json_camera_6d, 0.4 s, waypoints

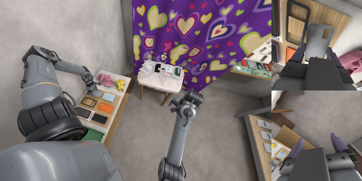R 285 135 636, 0 47 88, 61 70 -37, 94. L -429 16 944, -5 59 81, 14 -79 59, 74. Base. Camera 911, 0 -47 -88
{"right": {"position": [0.285, 0.135, 0.636], "rotation": [0.790, -0.541, 0.290, 0.614, 0.696, -0.372], "gripper": 0.094}, "left": {"position": [-0.429, 0.016, 0.944], "rotation": [-0.988, -0.146, 0.044, 0.143, -0.794, 0.591], "gripper": 0.074}, "base": [0.000, 0.000, 0.000]}

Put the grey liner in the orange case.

{"right": {"position": [0.285, 0.135, 0.636], "rotation": [0.790, -0.541, 0.289, 0.614, 0.696, -0.372], "gripper": 0.094}, "left": {"position": [-0.341, 0.113, 0.898], "rotation": [-0.965, -0.215, 0.147, 0.260, -0.827, 0.499], "gripper": 0.072}, "base": [0.000, 0.000, 0.001]}
